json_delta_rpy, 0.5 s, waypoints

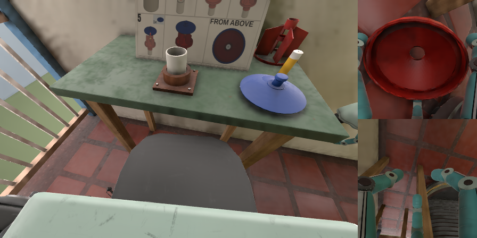R 386 -545 624, 0 0 -100, -92 39 0, 51, tips 0 -34 147, 29 17 146, -29 16 146. L 217 357 66, 73 -17 -66, 64 -15 75, 142, tips 0 86 144, 75 -43 144, -76 -44 143. Base. Camera 96 5 1038, 61 5 -79, 8 -100 0

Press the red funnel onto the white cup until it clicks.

{"right": {"position": {"x": 0.0, "y": 0.1, "z": -0.1}, "rotation": {"roll": -0.1, "pitch": 0.0, "yaw": 0.0}, "thumb": {"thumb_x": 0.0, "thumb_y": -0.7, "thumb_z": -0.6}, "index": {"index_x": 0.2, "index_y": 0.3, "index_z": 0.1}, "middle": {"middle_x": -0.3, "middle_y": 0.1, "middle_z": 0.1}}, "left": {"position": {"x": -0.1, "y": 0.1, "z": -0.1}, "grip": 0.91, "thumb": {"thumb_x": 0.0, "thumb_y": -23.7, "thumb_z": 5.6}, "index": {"index_x": -40.8, "index_y": 23.1, "index_z": 7.1}, "middle": {"middle_x": 37.6, "middle_y": 21.4, "middle_z": 8.0}}, "base": {"forward": -0.1, "left": 0.0, "turn_left": 0.0}}
